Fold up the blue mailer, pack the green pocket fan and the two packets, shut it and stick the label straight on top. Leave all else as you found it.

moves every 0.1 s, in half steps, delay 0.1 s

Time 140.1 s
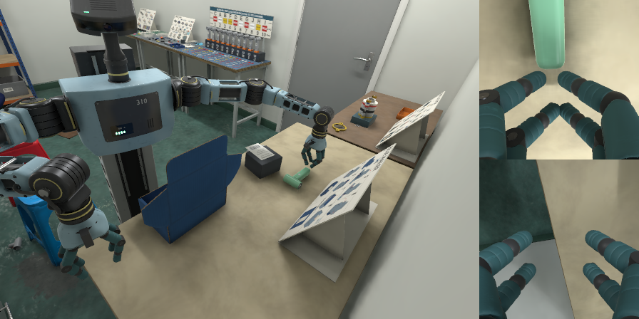C535 R430632329506599492579500562049t519467631i519532631m481533631r481468631e350583344 L588657471500600500431500573009t519506631i519481631m481494632r481507632e520594505

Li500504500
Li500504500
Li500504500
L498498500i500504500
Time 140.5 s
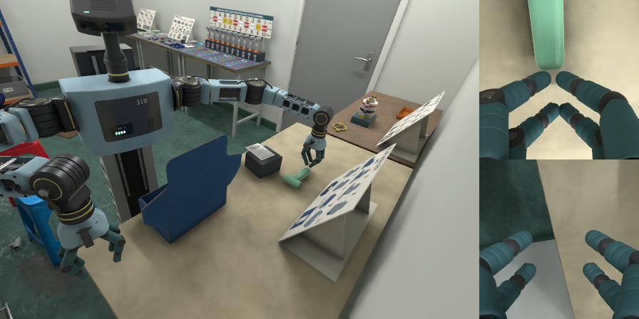C535 R430632329506599492579500562049t519467631i519532631m481533631r481468631e350583344 L588656471500600500431500573003t519504631i519485631m481494632r481507632e520594506

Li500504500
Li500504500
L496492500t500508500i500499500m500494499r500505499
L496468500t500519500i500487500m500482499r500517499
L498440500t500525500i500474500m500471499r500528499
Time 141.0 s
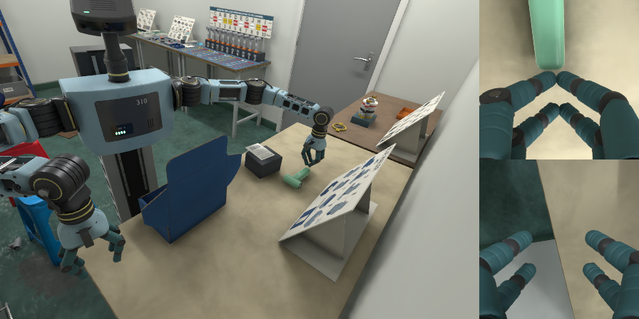C535 R430632329506599492579500562049t519467631i519532631m481533631r481468631e350583344 L588656471500600500431500573000t519506631i519490631m481493632r481508632e520594506

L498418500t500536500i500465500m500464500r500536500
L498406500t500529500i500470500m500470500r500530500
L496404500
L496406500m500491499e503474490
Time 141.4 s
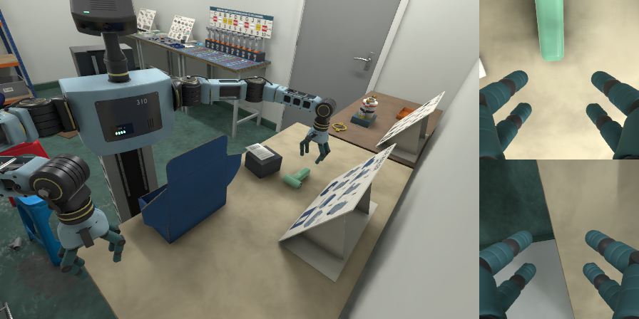C535 R430632329506599492579500562049t519467631i519532631m481533631r481468631e350583344 L588646471500600500431500573069t519543632i519458632m481459632r481541632e520592506

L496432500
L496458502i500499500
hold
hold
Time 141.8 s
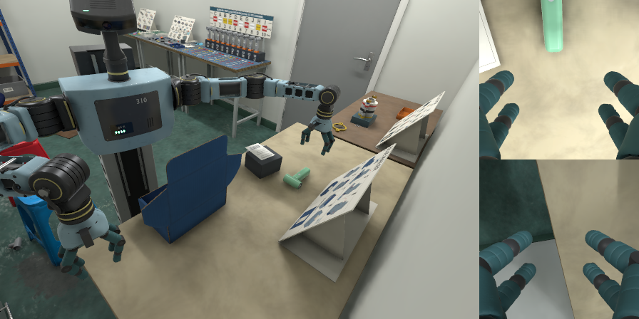C535 R430632329506599492579500562049t519467631i519532631m481533631r481468631e350582344 L588635470500600500431500573084t519550631i519450631m481450631r481550631e520588506

hold
L498498500
Re504508500 L494498494e502510496
L472498466500496500500
L445498435500492500500
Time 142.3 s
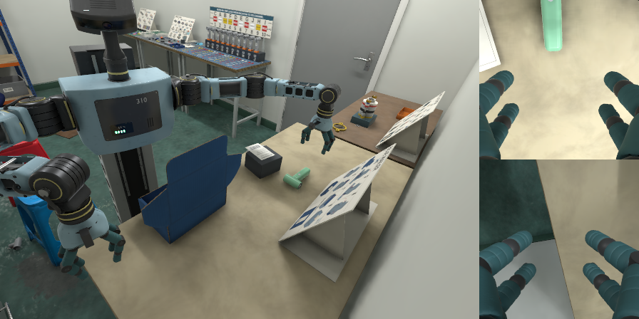C535 R430632329506599492579500562049t519467631i519532631m481533631r481468631e350582344 L588634470500600500431500573084t519550631i519449631m481450631r481550631e520588505

L423498408500488500500
L415498401500486500500
L434498424
L458498456
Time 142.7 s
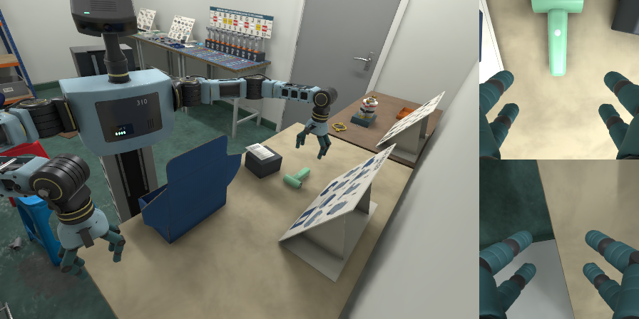C535 R430632329506599492579500562049t519467631i519532631m481533631r481468631e350583344 L579634459501600500428500569084t519550631i519449631m481450631r481550631e520590507

hold
hold
hold
hold
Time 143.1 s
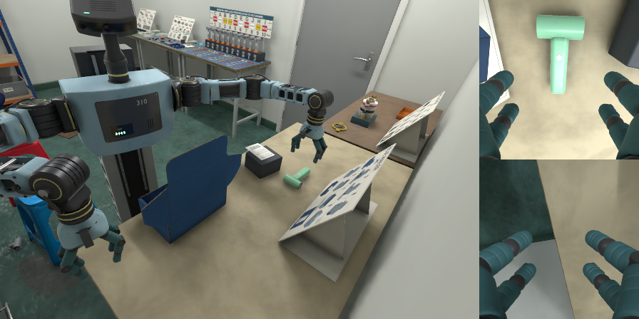C535 R430632329506599492579500562049t519467631i519532631m481533631r481468631e350583344 L575634454500600500426500567084t519550631i519449631m481450631r481550631e520590507

L496522500t500496500i500504500m500505500r500496500
L496546500500502500500
L496568500500504500500t500496500i500504500m500505500r500496500
L496578500t500496500i500504500m500505500r500496500
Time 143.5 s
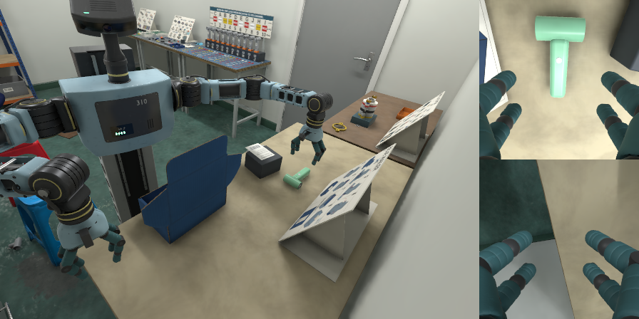C535 R429632329506599492579500562049t519467631i519532631m481533631r481468631e350583344 L574638453500600500426500567078t519547631i519452631m481453631r481547631e520591507

L496596500500504500500t500496500i500504500m500505500r500496500
L494610500t500496500i500504500m500505500r500496500
L494610502t500496500i500505500m500505500r500496500
L496594502t500496500m500505500r500496500
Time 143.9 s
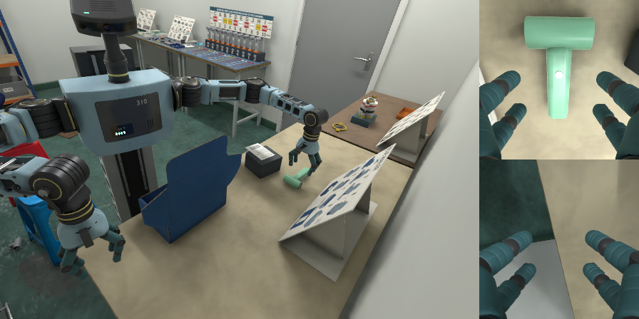C535 R430632329506599492579500562049t519467631i519532631m481533631r481468631e350583344 L574653453500600500427499569070t519542631i519456631m481458631r481543631e519593507

L498562502498502498500t500495500i500505500m500505500r500495500
Lt500495500i500505500m500505500
Lt500495500i500505500m500505500r500495500
Lt500495500i500505500m500505500r500495500
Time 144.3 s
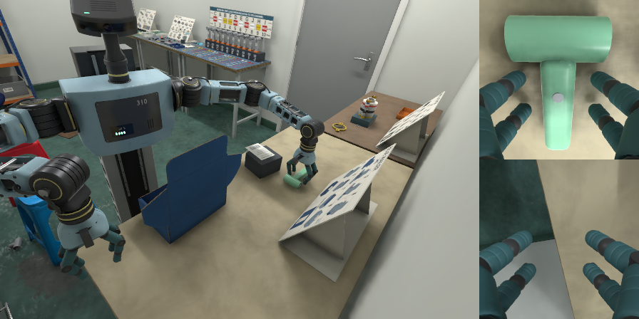C535 R430632329506599492579500562049t519467631i519532631m481533631r481468631e350583344 L574663453500600500428500569059t519536631i519462631m481464631r481539631e520596506

Lt500495500i500505500m500505500r500495500
Lt500495500i500505500m500505500r500495500
Lt500495500i500505500m500505500r500495500
Lt500495500i500505500m500505500r500495500
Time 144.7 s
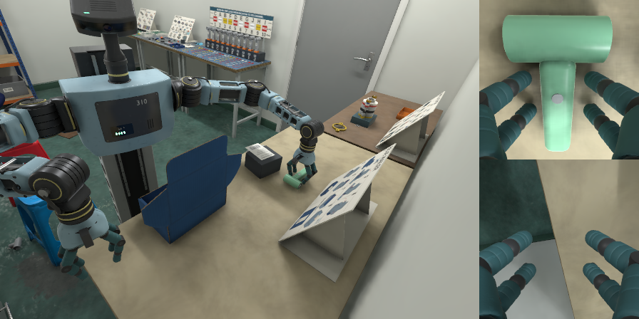C535 R430632329506599492579500562049t519467631i519532631m481533631r481468631e350583344 L574663453500600500428500569047t519530631i519467631m481469631r481533631e519596507

Lt500494500i500505500m500505500r500495500
Lt500494500i500505500m500505500r500495500
Lt500494500i500506500m500505500r500494500
Lt500494500i500506500m500505500r500494500
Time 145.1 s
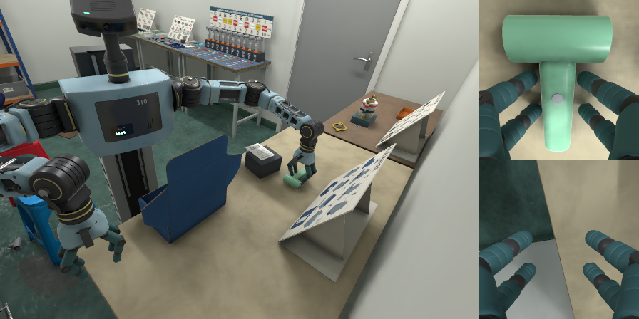C535 R430632329506599492579500562049t519467631i519532631m481533631r481468631e350583344 L574663453500600500428500569035t519523631i519473631m481475631r481528631e519596507

Lt500494500i500506500m500505500r500494500
Lt500499500i500506500m500501500r500494500
Li500501500r500494500
Lr500494499
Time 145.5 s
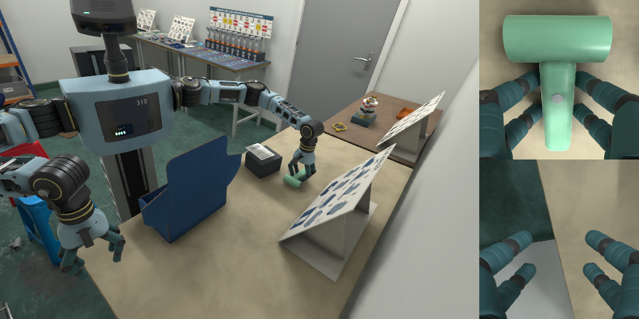C535 R430632329506599492579500562049t519467631i519532631m481533631r481468631e350583344 L574663453500600500428500570027t519520632i519477632m481477632r481521631e519596507

Lt500494498i500508498m500508498r500494498
Lt500485495i500521492m500520493r500482493
L498492500t500479491i500532485m500531486r500472486
L496482500t500478490i500534483m500533484r500469484
L496464500
L496452500
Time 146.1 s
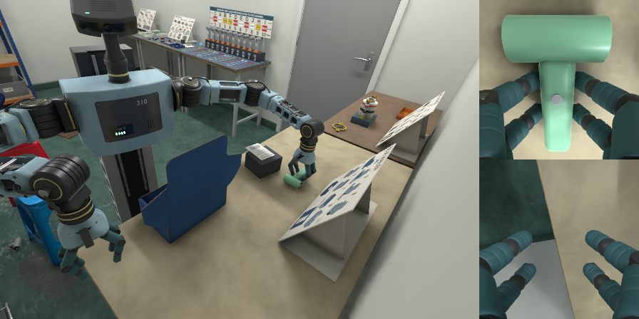C535 R430632329506599492579500562049t519467631i519532631m481533631r481468631e350583344 L574662453500600500428500569024t519518631i519478631m481479631r481518631e519596507

L498456500
hold
hold
hold
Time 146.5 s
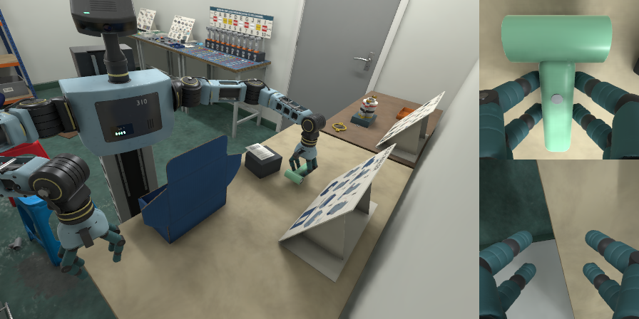C535 R430632329506599492579500562049t519467631i519532631m481533631r481468631e350583344 L574657453500600500428500569024t519518631i519478631m481479631r481518631e519595507

hold
L496452502
L494410502
L480376501
L460372502
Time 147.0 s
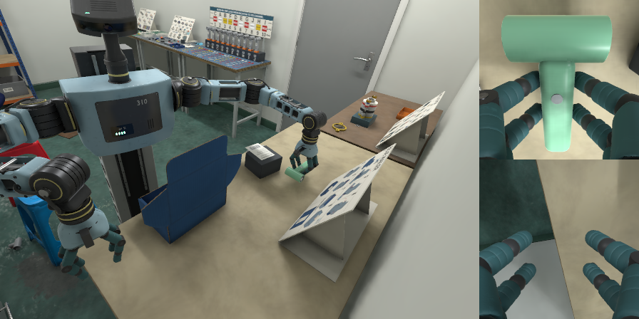C535 R430632329506599492579500562049t519467631i519532631m481533631r481468631e350583344 L574652453500600500428501570024t519518631i519478631m481479631r481518631e519594508

L422398502
L390432502
L364464503502498502500
L350480504
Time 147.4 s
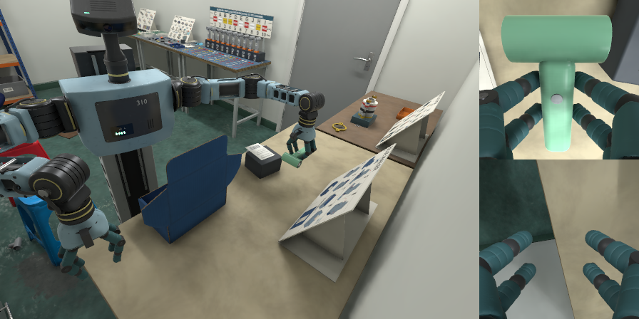C535 R430632329506600492579500562049t519467631i519532631m481533631r481468631e350583344 L565635453501600499428501570024t519518631i519478631m481479631r481518631e517591513

L344490504
L342492504e467498552
L342494504e470502544
L344494502500498502500e476504535
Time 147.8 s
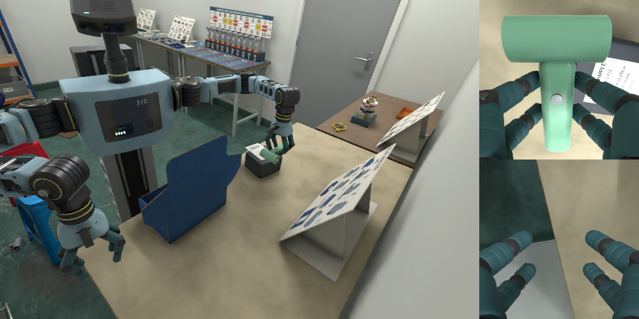C535 R430632329506600492579500562049t519467631i519532631m481533631r481468631e350583344 L543633454501600500428501569024t519518631i519478631m481479631r481518631e511590523

L344494494e485502521
L347496482e498500504
L352496462e522498471
L359498443
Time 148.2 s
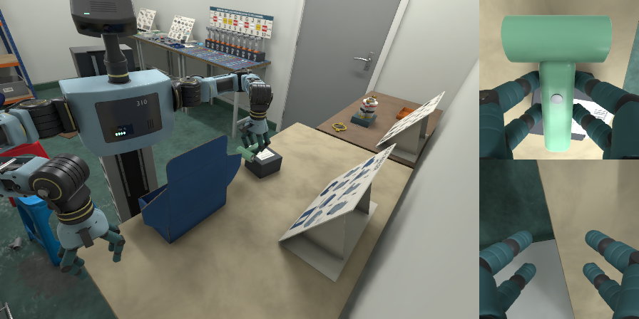C535 R429632329506599492579500562049t519467631i519532631m481533631r481468631e350583344 L520632453502600500427502568024t519518631i519478631m481479631r481518631e508590527

L372498421500498504500
L381500406
L389500394e566488347
L392498388e555484329
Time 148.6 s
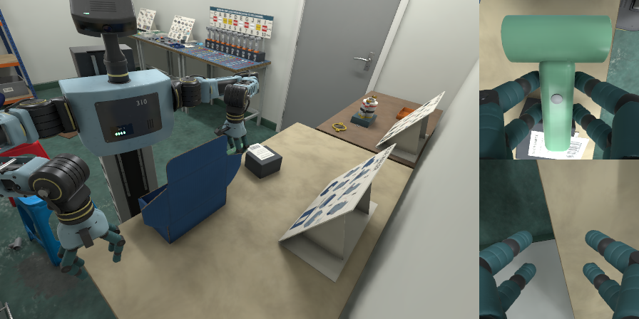C535 R429632329506599492579500562049t519467631i519532631m481533631r481468631e350583344 L500632442501600500426501568024t519518631i519478631m481479631r481518631e516590515

L392498388e539482324
L392498388e521484321
L392500388e501484320
L392500386498498502500
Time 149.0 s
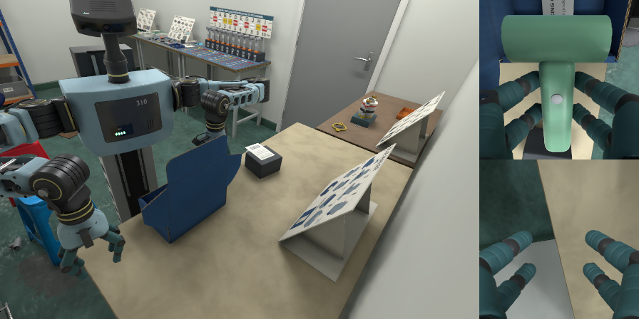C535 R429632329506599492579500562049t519467631i519532631m481533631r481468631e350583344 L484632425501600501426500568024t519518631i519478631m481479631r481518631e523587489

L392498386
L397498393
L422498422
L452500455
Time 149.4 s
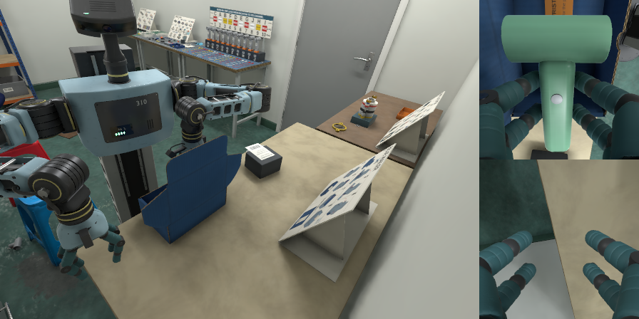C535 R429632329506599492579500562049t519467631i519532631m481533631r481468631e350583344 L468632408500600501426500567024t519518631i519478631m481479631r481518631e520585462

hold
hold
hold
hold
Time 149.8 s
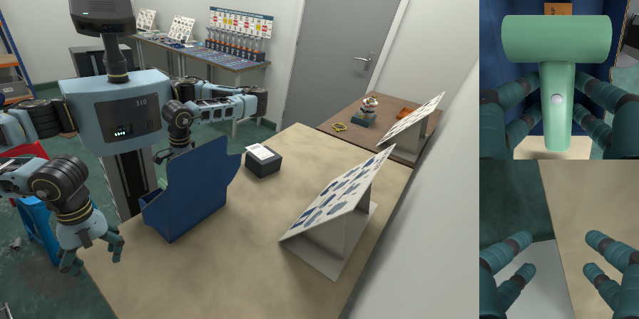C535 R429632329506599492579500562049t519467631i519532631m481533631r481468631e350583344 L463632402500600501426500567024t519518631i519478631m481479631r481518631e517585455

hold
Lt500480492
L502498502
hold
hold
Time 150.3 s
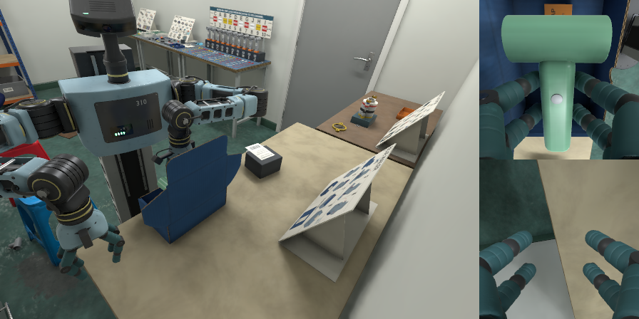C535 R429632329506599492579500562049t519467631i519532631m481533631r481468631e350583344 L463632402500600500426500567024t519518631i519478631m481479631r481518631e517585455

L502500502
hold
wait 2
L500532504
L500564502
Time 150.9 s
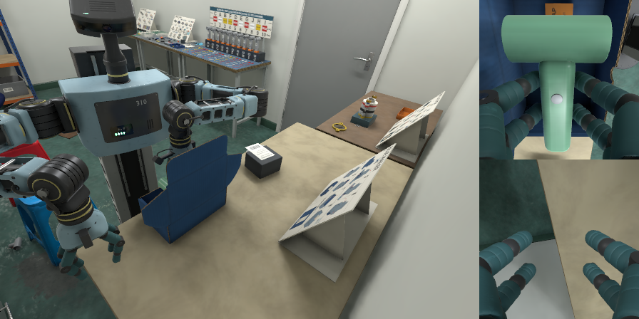C535 R429632329506599492579500562049t519467631i519532631m481533631r481468631e350583344 L463632402500600500426500567024t519518631i519478631m481479631r481518631e517585455

L500594504
L500604504
L498600504
L498592504e498538500
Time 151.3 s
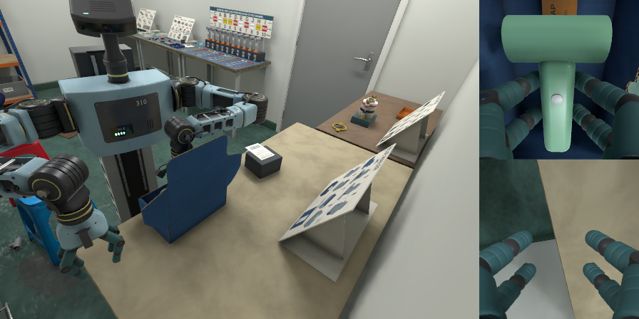C535 R429632329506599492579500562049t519467631i519532631m481533631r481468631e350583344 L463646402500600500426500567024t519518631i519478631m481479631r481518631e517591455

L498576504e498530500
L500560504e498522500
L500538504
hold
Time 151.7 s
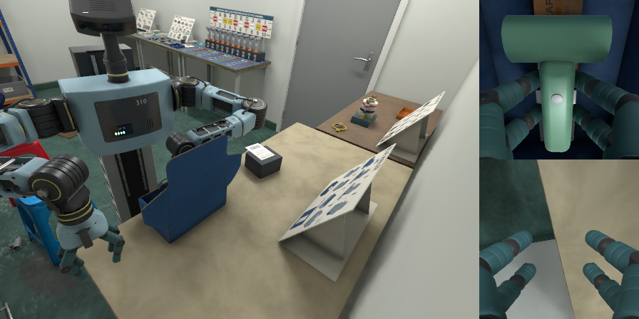C535 R429632329506599492579500562049t519467631i519532631m481533631r481468631e350583344 L463658402500600500426500567024t519518631i519478631m481479631r481518631e517596455

L500506502
hold
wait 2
L500500502t500490497i500518494m500518494r500484494
Lt500501500i500501500m500501500r500501500
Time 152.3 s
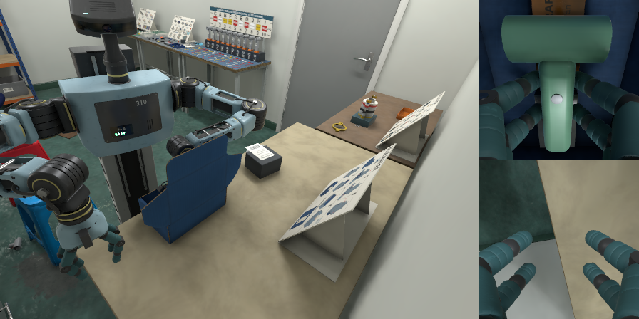C535 R429632329506599492579500562049t519467631i519532631m481533631r481468631e350583344 L463660402500600500426500567024t519518631i519478631m481478631r481519631e517597455

Lt500502500i500498500m500498500r500502500
L500492502t500504500i500496500m500496500r500504500
L500462502t500509500i500491500m500491500r500509500
L500428502t500509500r500509500
L500400502t500506500i500496500m500496500r500506500
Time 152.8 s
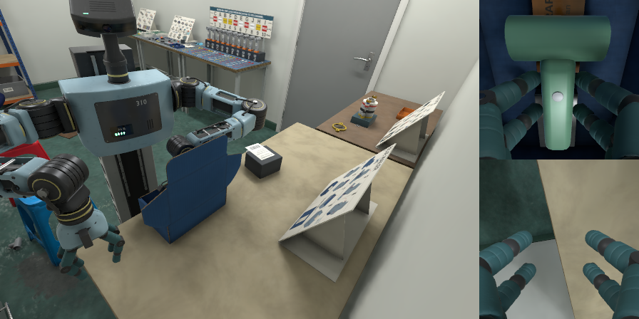C535 R429632329506599492579500562049t519467631i519532631m481533631r481468631e350583344 L463658402500600500426500567034t519524631i519474632m481474631r481524631e517597455

L498388502
L498384502m500501500
L498388502i500501500
L500416502e496456498
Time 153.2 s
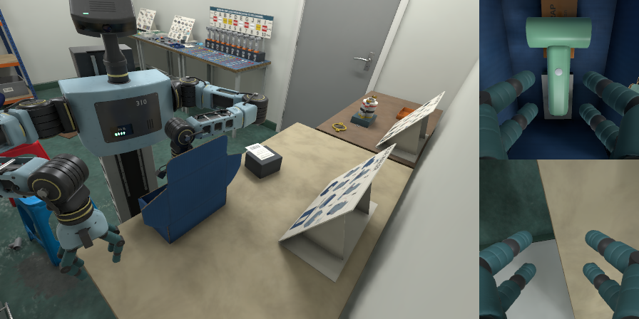C535 R429632329506599492579500562049t519467631i519532631m481533631r481468631e350583344 L463643402500600499426500567044t519530631i519470632m481470631r481529631e518590455

Le496470498
hold
hold
hold
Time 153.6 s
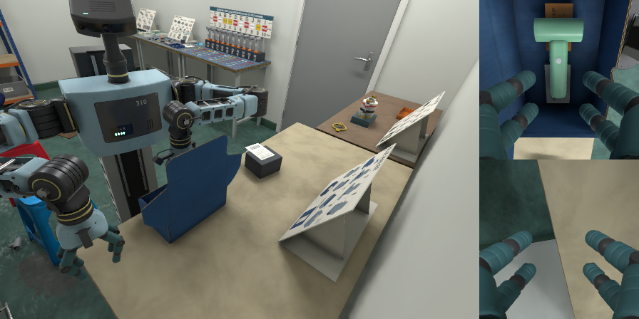C535 R429632329506599492579500562049t519467631i519532631m481533631r481468631e350583344 L463632402500600500426500567044t519530631i519470632m481470631r481529631e517585455

hold
B499500501
B492499504
L498498504 B479498511
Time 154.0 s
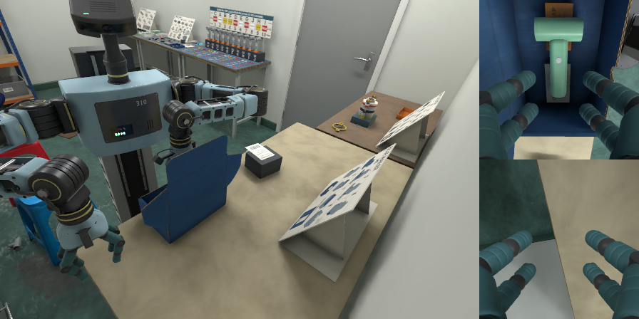C535 R429632329506600492579500562049t519467631i519532631m481533631r481468631e350583344 L463632402500600500426500567043t519530631i519470632m481470631r481529631e517585455

B463496520
B450494527
B442493531
R498498504 B439493533
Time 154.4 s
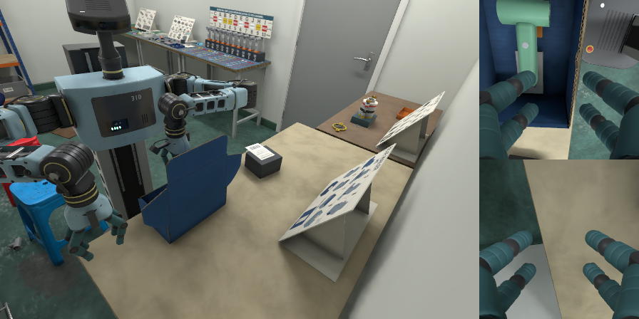C535 R426632343507599493575500566049t519467631i519532631m481533631r481468631e346583351 L455632418500600500422500562043t519530631i519470632m481470631r481529631e508584471

B441493533
B448493529
B459495523
B472497515
